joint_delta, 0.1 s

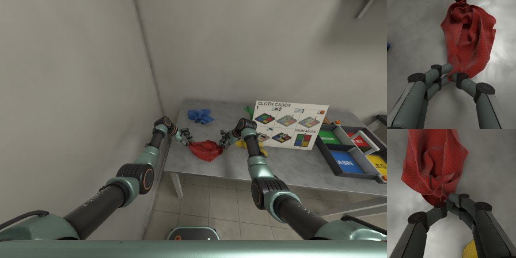R joints 29 4 66 24 -87 5, 606 -186 857, 14 35 -93, 99 -13 10, 0, tips 0 -5 146, 12 3 147, -12 2 147. L joints 39 -8 45 31 -77 -7, 627 23 864, 10 -59 -80, -98 6 -16, 0, tips 0 6 146, 12 -7 147, -12 -7 148. Torso joints 793. Base. Head 0 49. Camera 133 -1 1552, 66 0 -75, 0 -100 0

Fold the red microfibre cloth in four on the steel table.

R501503507507492503500t500511495i500491496m500492497 L499501505504495501500t500478487i500517492m500518491 B500500500
